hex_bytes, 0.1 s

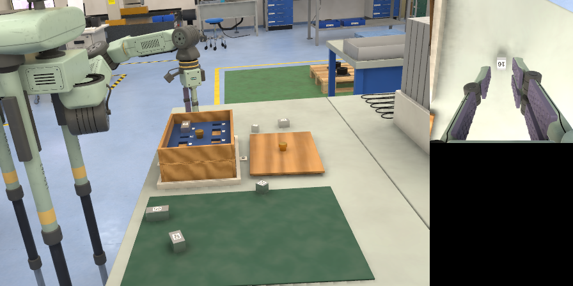R -106 436 1365, 0 100 0, -33 0 95, 30. Base. Camera 1357, -3 38 93, 100 8 0

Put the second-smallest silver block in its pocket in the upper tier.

80080080F800800800C09800800800
